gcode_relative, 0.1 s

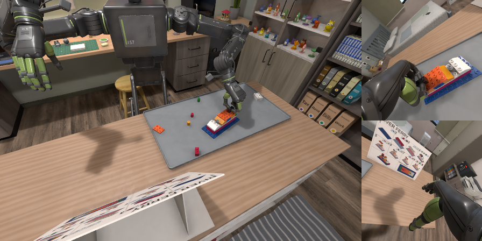R 485 -261 1116, 0 0 -100, 100 0 0, 96, tips 15 -12 123, 21 106 124, 4 106 125, -13 107 122, -28 104 102. L 471 392 869, 3 1 -100, -88 -48 -3, 4, tips 18 -33 106, 18 -59 108, 6 -45 63, -10 -43 56, -22 -41 51. Base. Camera 1009 51 1390, -69 13 -71, 17 99 1

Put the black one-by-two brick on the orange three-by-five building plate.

T2 G91 G1 X0.2 Y-0.2 Z-0.6 A0.0 B0.0 C0.0 S0.0
